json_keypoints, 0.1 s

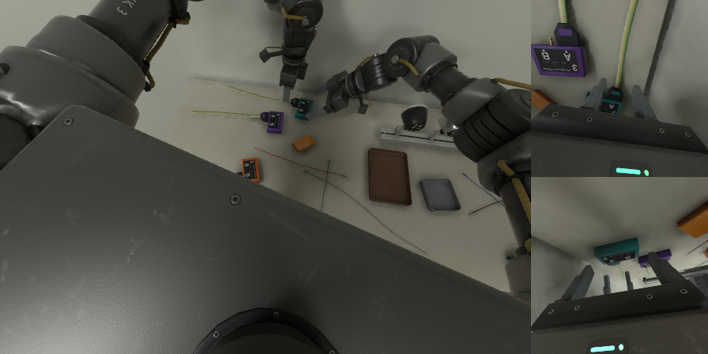R 600 78 848, -9 66 -75, -99 -14 0, 96. L 609 175 847, 0 1 -100, 99 14 0, 45. Base. Head 25 69. Camera 100 25 1381, 33 15 -93, 42 -91 0
{"right": {"points": [611.1, -0.4, 937.9, 658.0, 86.5, 848.2, 542.8, 70.2, 847.7]}, "left": {"points": [609.8, 174.2, 966.7, 641.8, 179.8, 846.7, 577.2, 170.7, 846.8]}, "base": [0.0, 0.0, 0.000], "head": [0.437, 1.199]}

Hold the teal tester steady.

{"right": {"points": [611.1, 7.3, 918.1, 657.4, 93.8, 827.8, 542.1, 77.7, 828.2]}, "left": {"points": [613.2, 141.9, 948.4, 642.7, 166.6, 830.2, 578.1, 157.7, 830.2]}}
